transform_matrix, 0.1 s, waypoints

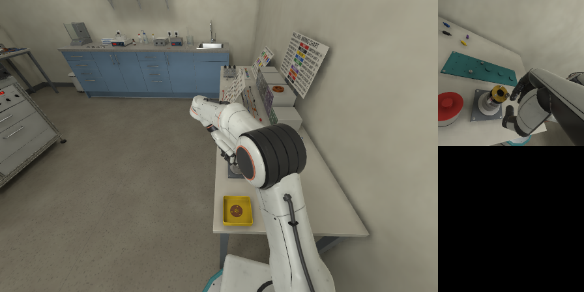R 542 228 110, 0 -4 -100, -29 -96 4, 5, tips 25 47 154, 25 85 156, 9 61 105, -14 57 93, -30 55 85. Camera 23 178 682, 72 17 -68, 23 -97 0
matrix: 0.958 -0.287 -0.005 0.542 -0.287 -0.957 -0.039 0.228 0.007 0.039 -0.999 0.110; gripper: 0.005; thumb: 0.025 0.047 0.154; index: 0.025 0.085 0.156; middle: 0.009 0.061 0.105; ring: -0.014 0.057 0.093; little: -0.030 0.055 0.085

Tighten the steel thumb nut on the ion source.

matrix: 0.985 -0.175 -0.001 0.546 -0.174 -0.984 -0.041 0.209 0.006 0.040 -0.999 0.110; thumb: 0.025 0.049 0.154; middle: 0.009 0.062 0.104; ring: -0.015 0.057 0.093; little: -0.031 0.056 0.084
